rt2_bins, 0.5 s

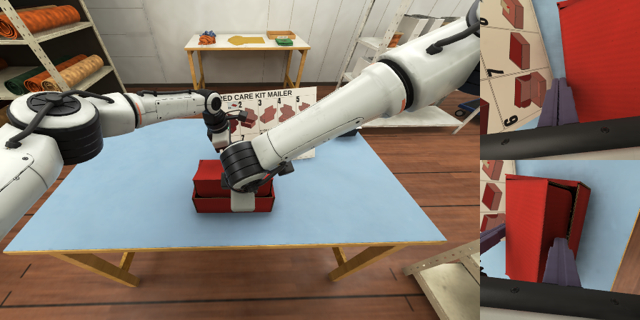R 446 -5 134, 43 1 -90, -90 -2 -43, 0. L 626 21 90, 12 -26 -96, -99 -4 -11, 0. Base. Head 0 46. Camera 150 0 568, 70 0 -72, 0 -100 0

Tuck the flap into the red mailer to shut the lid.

0 124 128 117 128 128 128 248 128 128 128 128 128 128 244 128 128 128 128 128
